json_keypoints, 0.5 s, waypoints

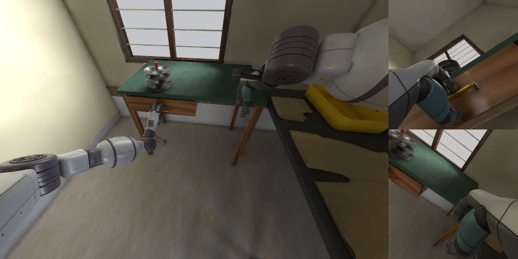R 697 -128 933, 6 0 -100, 100 1 6, 55, tips 21 20 153, 30 96 154, 6 96 154. L 934 320 699, 99 -3 -13, -13 0 -99, 42, tips 21 -26 153, 30 -89 155, 6 -89 154. Base. Head 7 46. Camera 255 10 1237, 69 8 -72, 12 -99 0
{"right": {"points": [689.1, -128.3, 1053.1, 659.2, -128.9, 931.0, 734.4, -128.0, 935.8], "thumb": [21.0, 20.5, 153.0], "index": [29.5, 96.3, 154.4], "middle": [5.9, 96.1, 154.3]}, "left": {"points": [814.8, 323.9, 714.8, 929.6, 320.0, 668.1, 937.8, 319.9, 730.1], "thumb": [21.2, -26.4, 153.1], "index": [29.6, -89.3, 154.7], "middle": [5.5, -89.3, 153.9]}, "base": [0.0, 0.0, 0.000], "head": [0.119, 0.800]}

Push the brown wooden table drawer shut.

{"right": {"points": [689.9, -128.8, 1052.5, 660.0, -129.3, 930.3, 735.0, -128.4, 935.1], "thumb": [21.1, 20.2, 153.1], "middle": [5.9, 96.2, 154.3]}, "left": {"points": [830.8, 323.0, 717.7, 944.9, 319.8, 667.6, 954.3, 319.7, 734.2], "thumb": [21.3, -27.0, 153.1], "index": [29.9, -99.1, 155.9]}}
